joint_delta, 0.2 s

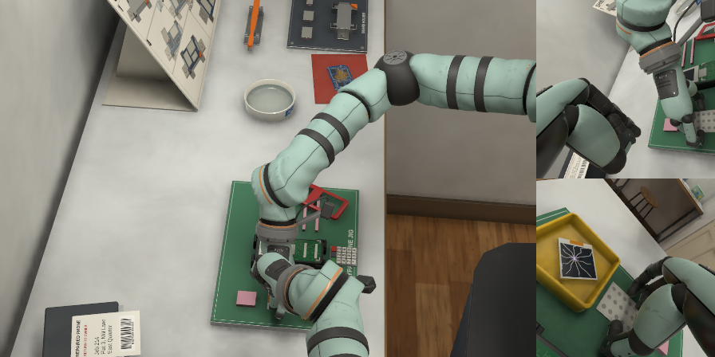R joints 78 33 -71 83 116 -64 -25, 488 32 10, 0 -1 -100, -14 99 -1, 21, tips 13 16 91, 14 62 91, 5 37 59. L joints 90 73 -80 127 65 -49 68, 490 104 143, 16 -13 -98, -76 62 -21, 0, tips 18 -37 68, 15 -38 104, 5 -37 63. Torso joints 206. Base. Camera 343 795 1185, 14 -65 -75, -97 -23 1

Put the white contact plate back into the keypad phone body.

R515507491508510505504485t500502499i500496499m500500497 L503502501502503498501500t500500500i500498500m500500500 T499 B500500500
